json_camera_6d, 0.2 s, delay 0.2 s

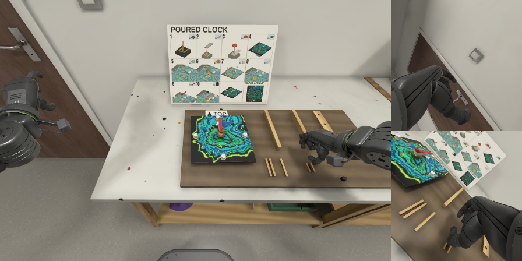R 323 68 495, 0 64 77, -15 -76 63, 14, tips 14 21 91, 14 58 91, 5 37 62, -8 34 56, -18 33 50. L -405 -108 458, -27 -23 93, 19 94 28, 45, tips 13 0 102, 13 -79 103, 5 -37 62, -8 -34 55, -18 -33 51. Base. Head 0 50. Camera 499, 0 -64 -77
{"right": {"position": [0.323, 0.068, 0.495], "rotation": [-0.989, 0.110, -0.099, -0.148, -0.759, 0.635], "gripper": 0.014, "thumb": [0.014, 0.021, 0.091], "index": [0.014, 0.058, 0.091], "middle": [0.005, 0.037, 0.062], "ring": [-0.008, 0.034, 0.056], "little": [-0.018, 0.033, 0.050]}, "left": {"position": [-0.405, -0.108, 0.458], "rotation": [0.942, -0.260, 0.214, 0.195, 0.939, 0.285], "gripper": 0.045, "thumb": [0.013, 0.000, 0.102], "index": [0.013, -0.079, 0.103], "middle": [0.005, -0.037, 0.062], "ring": [-0.008, -0.034, 0.055], "little": [-0.018, -0.033, 0.051]}, "base": [0.000, 0.000, 0.000], "head": [-0.001, 0.873]}

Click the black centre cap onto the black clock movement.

{"right": {"position": [0.434, 0.110, 0.478], "rotation": [-0.946, 0.251, -0.203, -0.323, -0.723, 0.611], "gripper": 0.014, "thumb": [0.014, 0.020, 0.090], "index": [0.014, 0.058, 0.092], "middle": [0.005, 0.037, 0.062], "ring": [-0.008, 0.034, 0.055], "little": [-0.018, 0.033, 0.049]}, "left": {"position": [-0.406, -0.108, 0.459], "rotation": [0.941, -0.260, 0.216, 0.194, 0.939, 0.284], "gripper": 0.045, "thumb": [0.013, -0.001, 0.102], "index": [0.013, -0.079, 0.103], "middle": [0.005, -0.036, 0.063], "ring": [-0.008, -0.034, 0.056], "little": [-0.018, -0.033, 0.050]}, "base": [0.000, 0.000, 0.000], "head": [0.000, 0.872]}
